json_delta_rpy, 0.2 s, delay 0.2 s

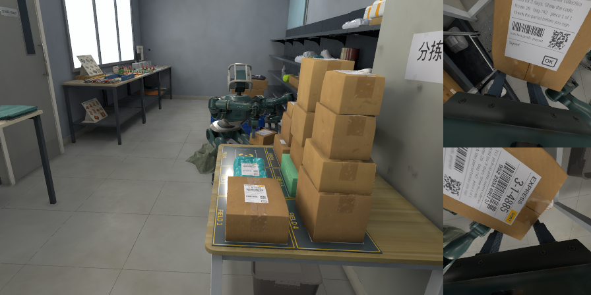R 497 -156 688, -2 -4 -100, 89 -46 0, 61. L 493 39 689, 15 10 -98, -94 -31 -17, 44. Base. Camera 2155 -1315 1307, -83 45 -34, 47 88 3

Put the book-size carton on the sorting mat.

{"right": {"position": {"x": 2.9, "y": -1.5, "z": 37.1}, "rotation": {"roll": -0.1, "pitch": -0.4, "yaw": 0.6}, "grip": 0.50}, "left": {"position": {"x": 1.6, "y": -1.3, "z": 38.1}, "rotation": {"roll": 0.0, "pitch": 0.0, "yaw": 0.3}}}
